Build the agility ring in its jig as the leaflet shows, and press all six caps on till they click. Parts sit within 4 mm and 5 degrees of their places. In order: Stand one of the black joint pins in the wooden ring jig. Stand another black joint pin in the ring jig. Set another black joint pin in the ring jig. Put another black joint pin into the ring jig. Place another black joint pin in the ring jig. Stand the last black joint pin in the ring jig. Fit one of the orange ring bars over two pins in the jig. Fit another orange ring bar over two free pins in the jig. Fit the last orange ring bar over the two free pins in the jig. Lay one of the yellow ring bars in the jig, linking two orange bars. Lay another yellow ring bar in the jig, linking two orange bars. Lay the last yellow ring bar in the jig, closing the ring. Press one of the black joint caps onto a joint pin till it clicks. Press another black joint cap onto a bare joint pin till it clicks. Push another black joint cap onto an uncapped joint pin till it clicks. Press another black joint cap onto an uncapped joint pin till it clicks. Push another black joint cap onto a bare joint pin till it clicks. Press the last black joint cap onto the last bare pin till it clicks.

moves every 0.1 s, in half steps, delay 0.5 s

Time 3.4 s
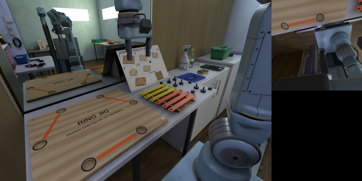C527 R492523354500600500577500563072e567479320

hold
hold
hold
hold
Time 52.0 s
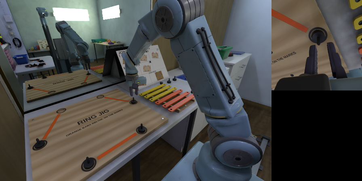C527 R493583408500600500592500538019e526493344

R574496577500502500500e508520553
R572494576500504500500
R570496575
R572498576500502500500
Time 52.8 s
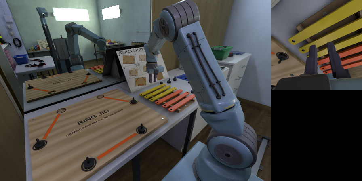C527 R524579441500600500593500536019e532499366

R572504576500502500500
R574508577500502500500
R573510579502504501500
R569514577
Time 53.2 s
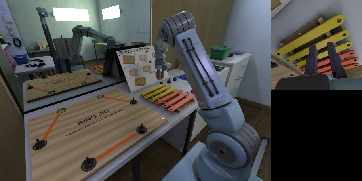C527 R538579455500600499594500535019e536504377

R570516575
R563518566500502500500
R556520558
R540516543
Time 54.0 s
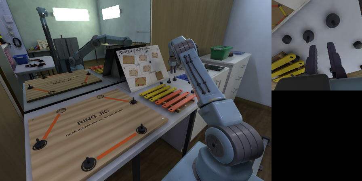C527 R570584489500600499595500531019e560534410

hold
R498504499
R495516496
R492530494
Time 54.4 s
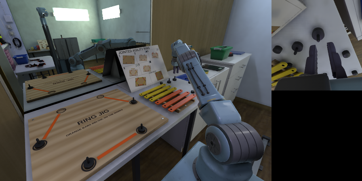C527 R575586494500600500595500531019e566542414

R495540496
R501540498
R504532500
R504520502
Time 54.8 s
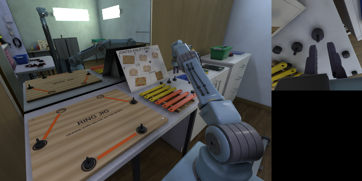C527 R575586494500600500595500531019e565541413

R502510501
hold
R500500500
R500500500500502500481
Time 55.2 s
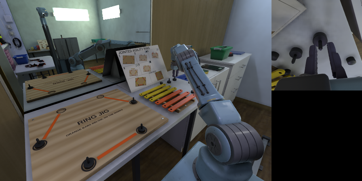C527 R574595493500600500595500531019e562540413

hold
R502500501
hold
hold
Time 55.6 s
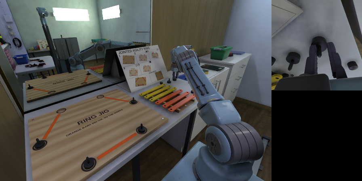C527 R575597494500600500595500531019e562540413

hold
hold
hold
R500492500
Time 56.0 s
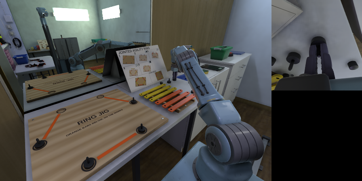C527 R575597494500600500595500530007e562541413

R500482500
R500468500
R497460497
R480460481e475464481
R461462464e452440465
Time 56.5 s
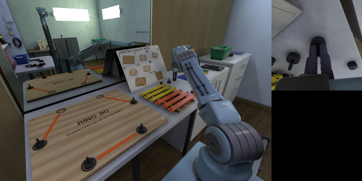C527 R575597494500600500595500530006e563541413

R441462449
R431464443
R421470440500502500500
R416478441
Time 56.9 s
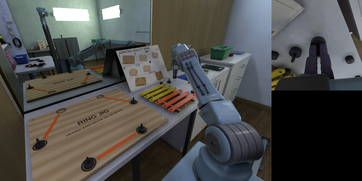C527 R575591493500600500595500530006e563539412

R415488444
R412492446498502499500
R410494447
R410494447500502500500e449476450
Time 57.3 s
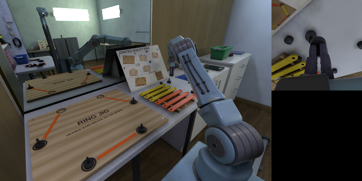C527 R561582482500600500595500530006e548521399

R409496448500502500500e449480450
R407498448500502500500e454484455
R410498451500504500500e460488457
R407498452e460494461
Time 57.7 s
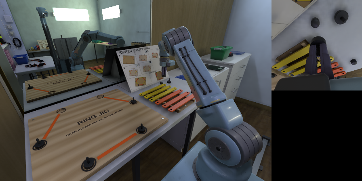C527 R542579470500600500596500528006e538512388

R404498455e459496463
R406500456497502501500e459500468
R405502458
R404502459500502500500
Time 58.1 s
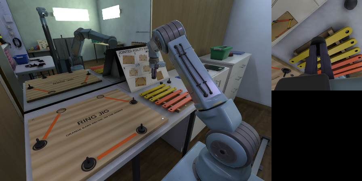C527 R522578459500600501596500526006e527508377

R403504463
R402504465500502500500
R402506465500504500500
R402506465
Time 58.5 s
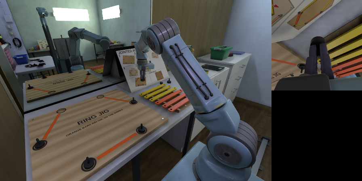C527 R501578449500600500597500524006e519508370

R401508467
R401508467499502502500
R403510468
R404514470500502500500
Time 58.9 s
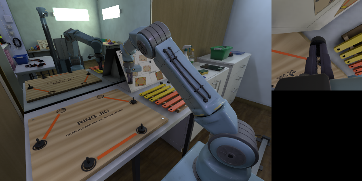C527 R483579441500600500597500523006e512511366

R411516473500502500500
R423516476
R442512482
R463510491
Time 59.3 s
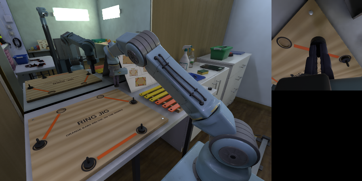C527 R458580433500600500598500521006e501520364

R482506497
R496502498500502500500
R500500500
hold
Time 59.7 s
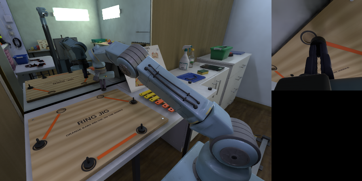C527 R440584427500600500598500520006e493530365

hold
R503510497
R505522493e494498484
R503526493
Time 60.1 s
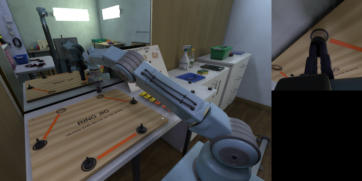C527 R437585426500600500598500519006e492533366

R501524492
R502520496
R501518498
R500520500
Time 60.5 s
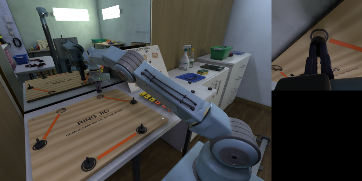C527 R437586426500600500598500519006e492532364

R500516500
hold
R500502500
R500502500
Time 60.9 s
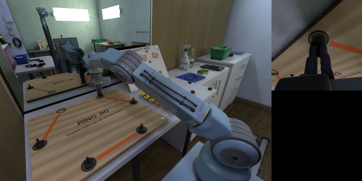C527 R438591425500600500598500519006e491533363

hold
R500502500500500500513
hold
hold
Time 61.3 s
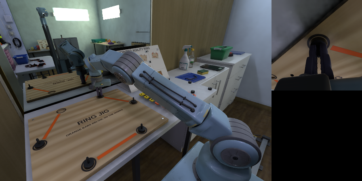C527 R438594425500600500598500519006e491533363

hold
R500498500
R497492501
R494482500
R496466500
R503452499
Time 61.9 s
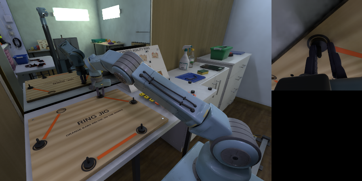C527 R438594425500600500598500519019e490533362

R533458503498504499500
R564474508496512500500
R585480514496518500500
R594480518496522500500
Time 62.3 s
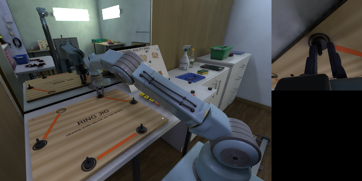C527 R437592425500600500598500519019e491533363

R598486524494528500500
R599490529493532501500e534466506
R596492530491534501500e532474511
R596492530491534501500e532478516
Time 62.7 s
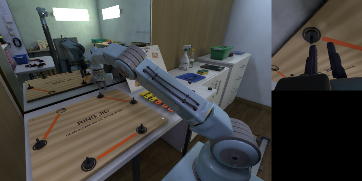C527 R446584426500600498599500513019e497523361

R596496534493534501500
R596496536493534501500
R593496537491534501500
R593496537490536502500
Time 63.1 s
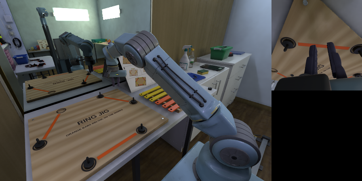C527 R467581431498600494600501492019e505515362

R592498539492534503500
R591500543492534503500
R589502546494534504500
R586502547496534505500
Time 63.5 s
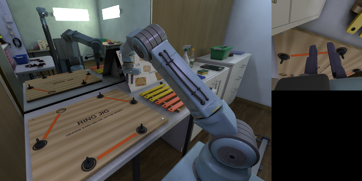C527 R486580438495599490595501470019e511512366

R589500551496536505500e536518548
R587502552495534507500e537524551
R586506554495534507500
R585506556495534507500
